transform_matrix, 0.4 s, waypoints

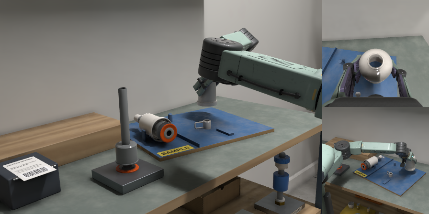R 786 -506 122, 65 -27 -71, -38 -93 0, 65. Camera 247 769 421, 48 -84 -26, -87 -49 -4
matrix: 0.658 -0.377 0.652 0.786 -0.267 -0.926 -0.267 -0.506 0.705 0.001 -0.710 0.122; gripper: 0.065

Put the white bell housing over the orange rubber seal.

matrix: 0.689 -0.223 0.690 0.783 -0.159 -0.975 -0.157 -0.366 0.707 -0.001 -0.707 0.201; gripper: 0.055
